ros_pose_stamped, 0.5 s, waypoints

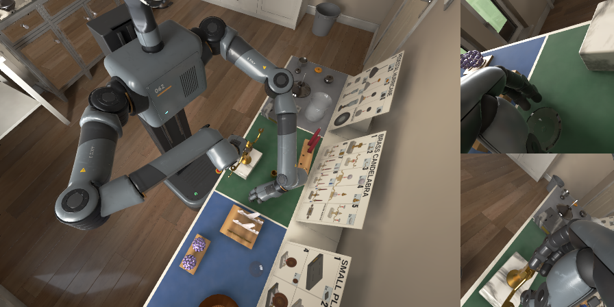R 378 0 249, -1 0 -100, -31 95 1, 28, tips 17 24 124, 26 69 124, 6 69 124, -13 40 66. L 541 18 20, -1 -1 -100, 52 85 -2, 74, tips 17 -1 124, 28 -92 125, 6 -92 125, -13 -40 67. Base. Camera 626 -284 996, -30 33 -89, 74 67 0
right_pose: {position: {x: 0.3780, y: 0.0002, z: 0.2491}, orientation: {x: 0.157, y: -0.988, z: -0.002, w: 0.005}}
right_gripper: {position: 0.0279}
right_thumb: {thumb_x: 0.0168, thumb_y: 0.0245, thumb_z: 0.1237}
right_index: {index_x: 0.0255, index_y: 0.0687, index_z: 0.1243}
right_middle: {middle_x: 0.0056, middle_y: 0.0691, middle_z: 0.1242}
right_ring: {ring_x: -0.0131, ring_y: 0.0403, ring_z: 0.0662}
left_pose: {position: {x: 0.5405, y: 0.0184, z: 0.0199}, orientation: {x: -0.272, y: -0.962, z: 0.009, w: 0.005}}
left_gripper: {position: 0.0743}
left_thumb: {thumb_x: 0.0165, thumb_y: -0.0009, thumb_z: 0.1239}
left_index: {index_x: 0.0277, index_y: -0.0916, index_z: 0.1249}
left_middle: {middle_x: 0.0056, middle_y: -0.0918, middle_z: 0.1247}
left_ring: {ring_x: -0.0131, ring_y: -0.0405, ring_z: 0.0666}
base: {forward: 0.0000, left: 0.0000, turn_left: 0.000}

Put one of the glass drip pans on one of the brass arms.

right_pose: {position: {x: 0.3784, y: 0.0008, z: 0.2488}, orientation: {x: 0.152, y: -0.988, z: -0.002, w: 0.006}}
right_gripper: {position: 0.0282}
right_thumb: {thumb_x: 0.0167, thumb_y: 0.0243, thumb_z: 0.1229}
right_index: {index_x: 0.0254, index_y: 0.0687, index_z: 0.1243}
right_middle: {middle_x: 0.0056, middle_y: 0.0692, middle_z: 0.1242}
right_ring: {ring_x: -0.0133, ring_y: 0.0406, ring_z: 0.0660}
left_pose: {position: {x: 0.5405, y: 0.0184, z: 0.0159}, orientation: {x: -0.272, y: -0.962, z: 0.009, w: 0.004}}
left_gripper: {position: 0.0660}
left_thumb: {thumb_x: 0.0166, thumb_y: -0.0048, thumb_z: 0.1239}
left_index: {index_x: 0.0277, index_y: -0.0876, index_z: 0.1249}
left_middle: {middle_x: 0.0056, middle_y: -0.0868, middle_z: 0.1247}
left_ring: {ring_x: -0.0132, ring_y: -0.0406, ring_z: 0.0662}
base: {forward: 0.0002, left: 0.0000, turn_left: -0.001}
